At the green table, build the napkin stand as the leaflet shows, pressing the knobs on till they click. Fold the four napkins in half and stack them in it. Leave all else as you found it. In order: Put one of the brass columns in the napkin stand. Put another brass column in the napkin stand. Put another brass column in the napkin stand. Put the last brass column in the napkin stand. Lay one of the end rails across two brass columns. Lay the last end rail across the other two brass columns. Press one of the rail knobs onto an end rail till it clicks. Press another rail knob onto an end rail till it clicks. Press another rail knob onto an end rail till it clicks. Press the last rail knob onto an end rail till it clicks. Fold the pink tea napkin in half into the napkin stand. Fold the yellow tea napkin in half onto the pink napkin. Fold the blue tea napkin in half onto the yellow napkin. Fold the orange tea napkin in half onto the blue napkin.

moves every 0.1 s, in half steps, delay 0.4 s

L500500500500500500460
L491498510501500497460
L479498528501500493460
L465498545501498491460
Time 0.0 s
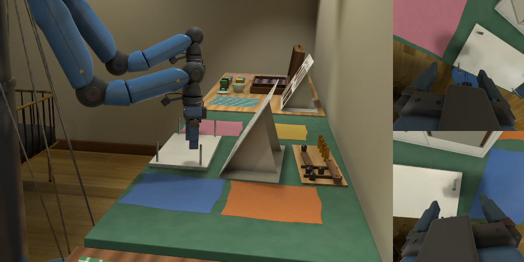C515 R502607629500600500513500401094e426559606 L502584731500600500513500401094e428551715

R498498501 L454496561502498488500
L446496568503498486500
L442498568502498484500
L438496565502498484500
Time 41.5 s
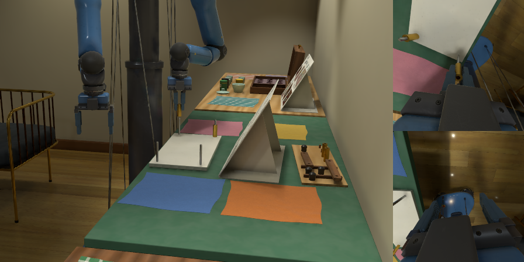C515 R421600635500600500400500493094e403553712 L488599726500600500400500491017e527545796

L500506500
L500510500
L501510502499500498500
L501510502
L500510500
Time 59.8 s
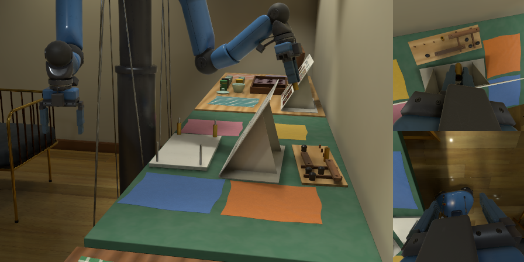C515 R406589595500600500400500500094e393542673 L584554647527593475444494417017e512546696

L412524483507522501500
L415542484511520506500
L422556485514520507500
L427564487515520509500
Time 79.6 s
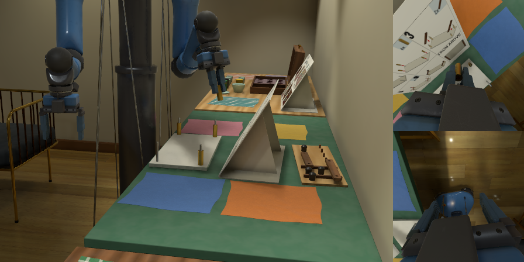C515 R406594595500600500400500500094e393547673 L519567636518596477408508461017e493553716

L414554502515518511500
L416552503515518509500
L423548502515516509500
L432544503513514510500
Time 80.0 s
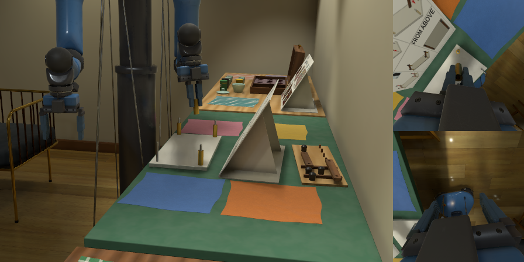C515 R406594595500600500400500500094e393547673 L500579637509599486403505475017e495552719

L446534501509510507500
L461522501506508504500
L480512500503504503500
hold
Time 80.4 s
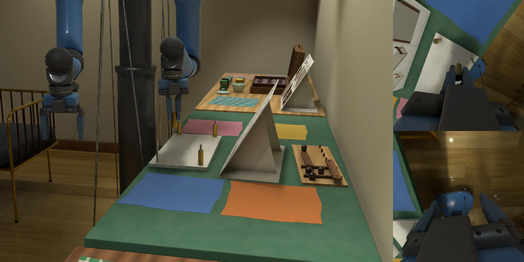C515 R406594595500600500400500500094e393547673 L483590638502600497401502488017e497553716

L500500500
hold
L498498501
L494500500
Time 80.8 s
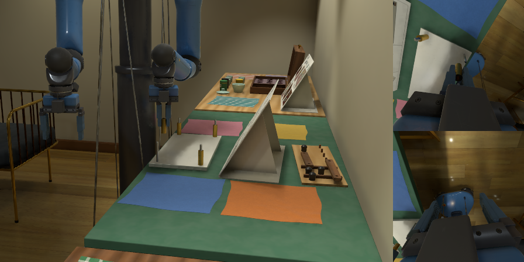C515 R406594595500600500400500500094e393547673 L478593638500600500400500491017e497553714

L488504498
L484510498
L480514498
L482518499
L487520499501502502500
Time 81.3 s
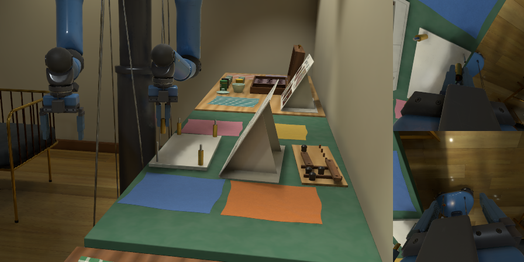C515 R406594595500600500400500500094e393547673 L477594638500600500400500491017e497553714

L491516499
L496510500500500500500
hold
L500500500
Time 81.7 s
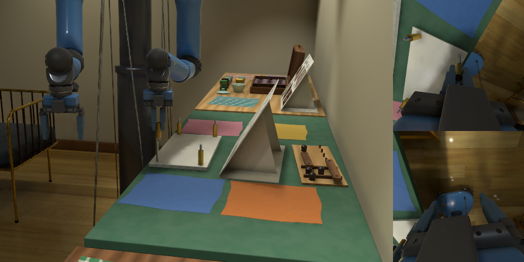C515 R406594595500600500400500500094e393547673 L473598638500600500400500492017e497553713

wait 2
L500500500
L500504500
L501508502
L501510502
L500510500499498498500
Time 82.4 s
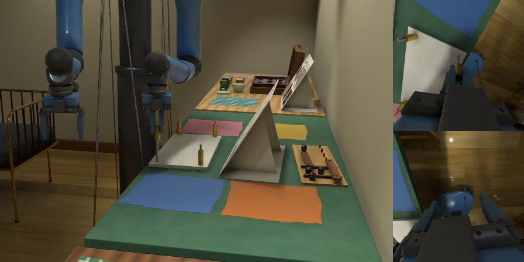C515 R406594595500600500400500500094e393547673 L472600638500600500400500492017e497553713

L500510500
L500510500500500500500
L500510500
L500510500
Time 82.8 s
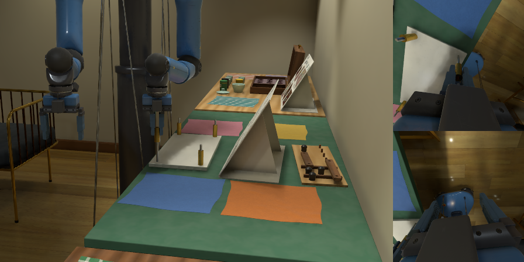C515 R406594595500600500400500500094e393547673 L473602638500600500400500492017e497553713

L501510502
L501510502
L500510500
L500510500
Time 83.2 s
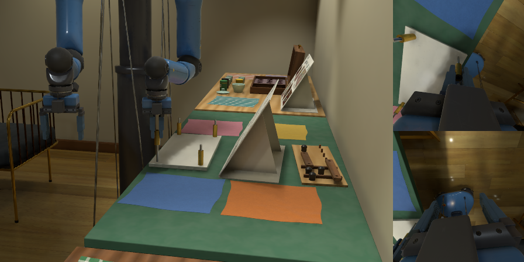C515 R406594595500600500400500500094e393547673 L473604638500600500400500491017e497553713

L500510500
L500510500
L500510500
L500510500
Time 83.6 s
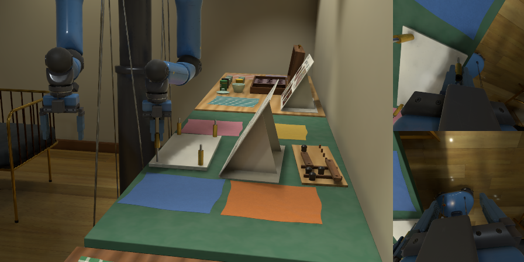C515 R406594595500600500400500500094e393547673 L473607638500600500400500491017e498553713

L500510500
L501510502
L501510502
L500510500
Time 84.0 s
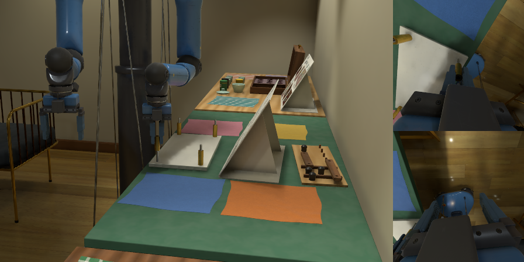C515 R406594595500600500400500500094e393547673 L473609638500600500400500491017e498553714

L500510500
L500510500
L500510500
L500510500
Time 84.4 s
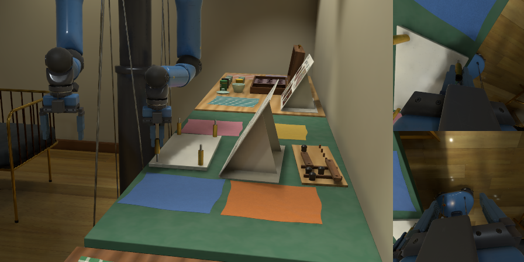C515 R406594595500600500400500500094e393547673 L473612638500600500400500491017e498553714

L498510501
L498510501
L500510500
L500510500
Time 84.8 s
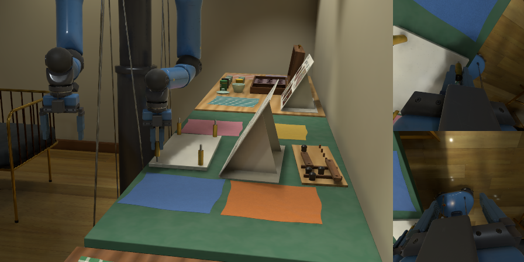C515 R406594595500600500400500500094e393547673 L473614638500600500400500491017e498553714

L500508500
L500508500
L501510502
L501510502
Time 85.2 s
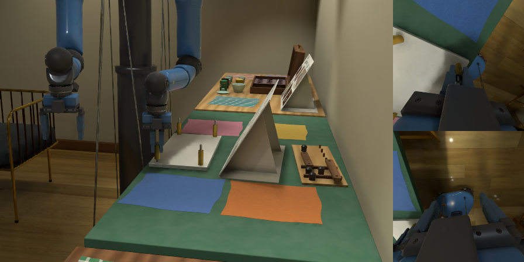C515 R406594595500600500400500500094e393547673 L473617638500600500400500491017e498553713

L500498500
hold
L500500500
L500500500
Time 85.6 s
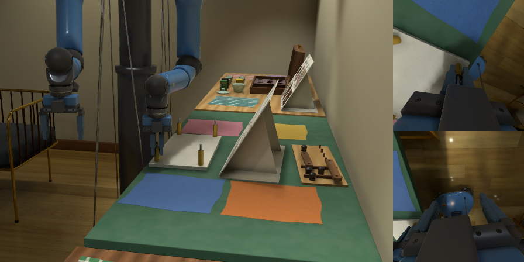C515 R406594595500600500400500500094e393546673 L473619638500600500400500491017e498553713

hold
hold
L500498500500500500529
L500500500
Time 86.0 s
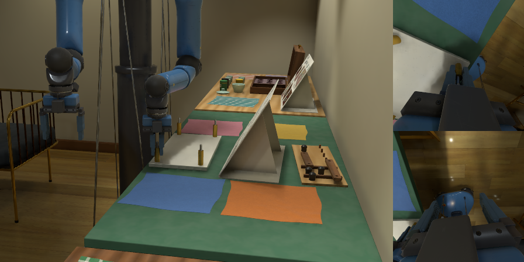C515 R406594595500600500400500500094e393547673 L473619638500600500400500491017e498553713

hold
hold
hold
hold
hold
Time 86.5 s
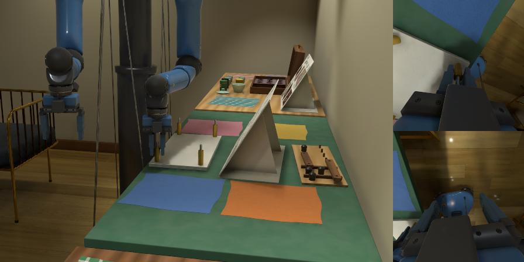C515 R406594595500600500400500500094e393547673 L473619638500600500400500491040e497553713

L500496500
L500490500
L500476500
L501462502
L501466502
L500484500
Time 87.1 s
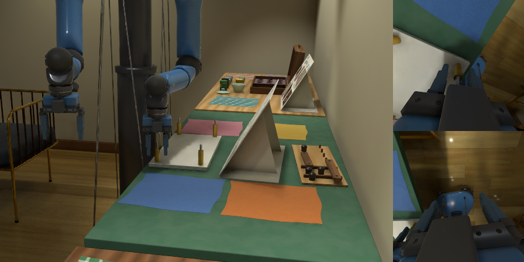C515 R406594595500600500400500500094e393547673 L473618638500600500400500491046e498553713

hold
L500500500
hold
R500494500 L500494500
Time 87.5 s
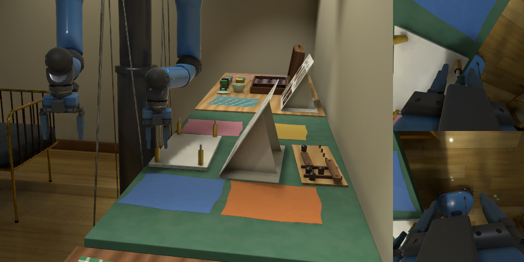C515 R406594595500600500400500500094e393547673 L473612638500600500400500491046e498553714

R500480500e500482500 L500480500e500482500
R500464500e500464500 L500464500e500464500
R501458502e500456500 L501458502e500456500
R499464503e501460502 L501464502e500458500
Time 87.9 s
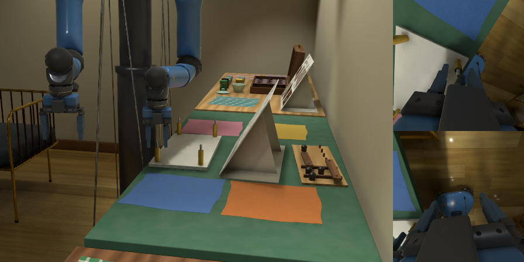C515 R406593595500600500400500500094e393546673 L473611638500600500400500491046e498553714

R500476500e500472500 L500478500e499472498
R500492500
hold
hold
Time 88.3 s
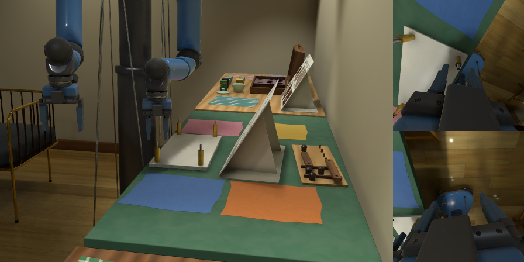C515 R406585595500600500400500500094e393538673 L473603638500600500400500491046e498544714

hold
hold
L518486501499500498500
L540472498497500497500
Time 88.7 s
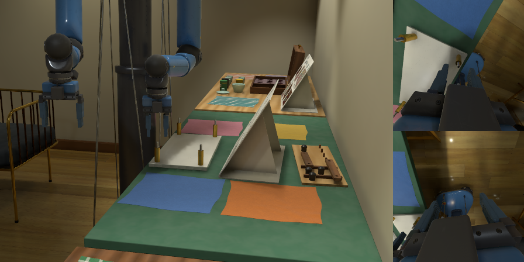C515 R406584595500600500400500500094e393537673 L473602638500600500400500491046e498543714

L561462496494502496500
L576454494493502494500
L579450493491502493500
L580450494491502493500
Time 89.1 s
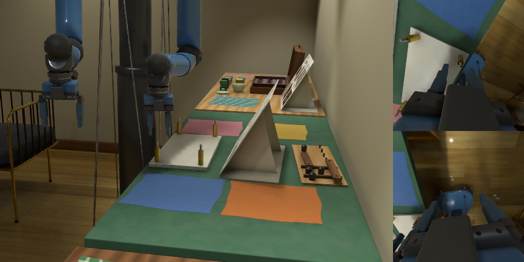C515 R406584595500600500400500500094e393537673 L477599637501600499400501491046e498543715

L582448494492502492500
L581448492492502492500
L581450492492502492500
L581450492492502492500
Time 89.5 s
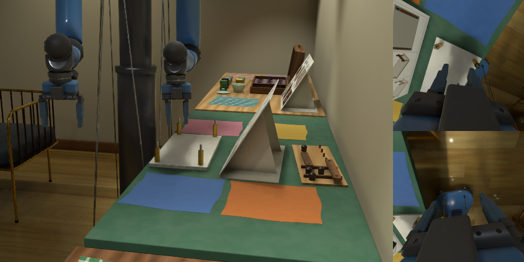C515 R406584595500600500400500500094e393537673 L494588636505600492400504493046e496543719

L583448491492502492500
L583448491493502494500
L582450494493500494500
L584452493492500492500
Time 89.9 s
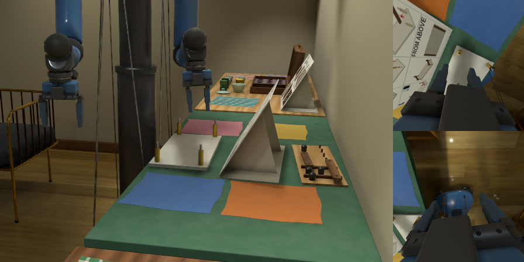C515 R406584595500600500400500500094e393537673 L512577634509599486401509494046e493543718

L583452491492502492500
L583454491493502494500
L586456492493502494500
L586458494493502494500
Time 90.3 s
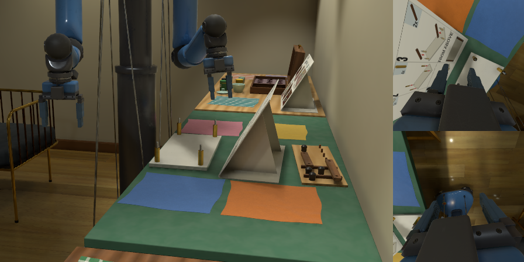C515 R406584595500600500400500500094e393537673 L531566633513597481401512494046e494543710

L586462494496502495500
L588466493496502495500
L591474494
L592484496500502500500
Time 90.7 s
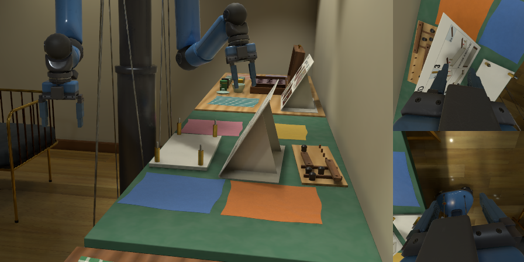C515 R406584595500600500400500500094e393537673 L549556631517595475401516495046e500543700

L591498499503504501500
L588512502505504502500
L577538507509504505500
L563562510509504507500
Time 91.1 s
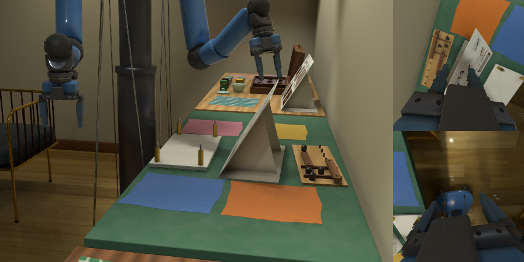C515 R406584595500600500400500500094e393537673 L569551630517595473401517497046e512540691

L549576512510504504500
L536582513512504503500
L528588514513504505500
L525590513511504506500
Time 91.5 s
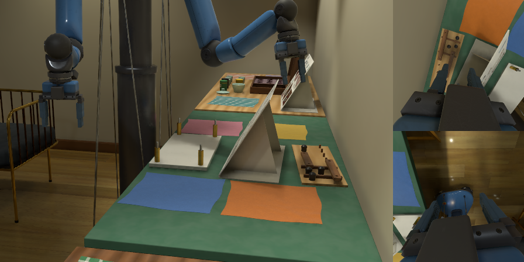C515 R406584595500600500400500500094e393537673 L585557630513597477401514500046e521538687

L523590514510504504500
L520592516512504503500
L517592515513504505500
L517588515510504504500
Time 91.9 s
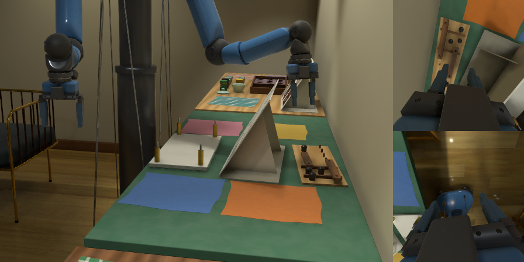C515 R406584595500600500400500500094e393537673 L594578634507599487400508505046e526536686

L514582513510504504500
L514572512510504502500
L510554509507502501500
L508538508505502502500
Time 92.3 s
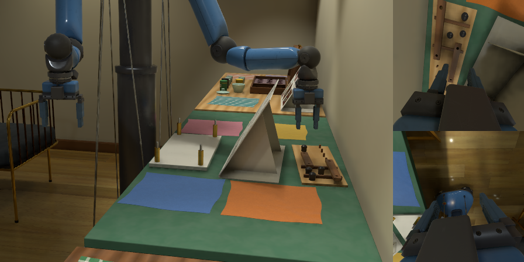C515 R406584595500600500400500500094e393537673 L599598637503600496400503509046e531533683

L504520505
hold
hold
hold
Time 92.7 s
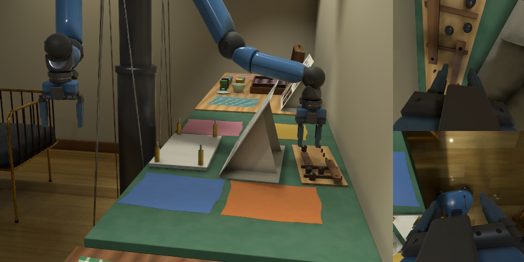C515 R406584595500600500400500500094e393537673 L601612639500600502401500512046e537528680

hold
L500504500
L500510500
L500510500
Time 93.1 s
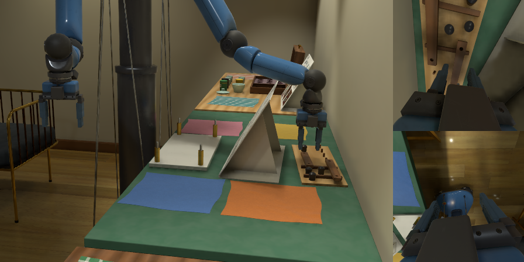C515 R406584595500600500400500500094e393537673 L601612639500600502401500512046e538528679

L500510500
L500510500
L500510500
L500510500
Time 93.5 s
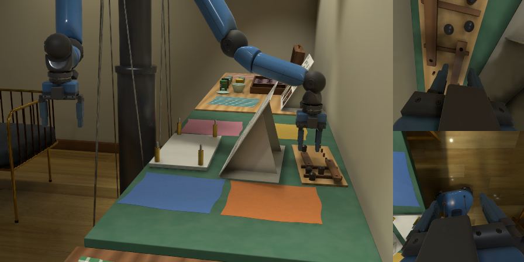C515 R406584595500600500400500500094e393537673 L601614639500600502401500512046e538528679

L500512500
L500510500
L500510500
L500510500
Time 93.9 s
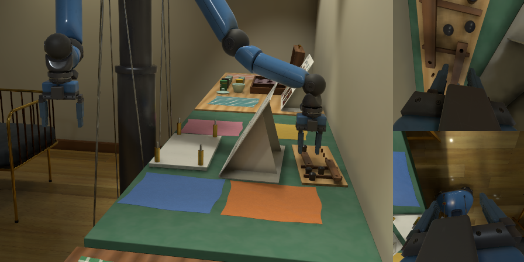C515 R406584595500600500400500500094e393537673 L601616639500600502401500512046e539527678

L500510500
L498510501
L500510500
L502510499
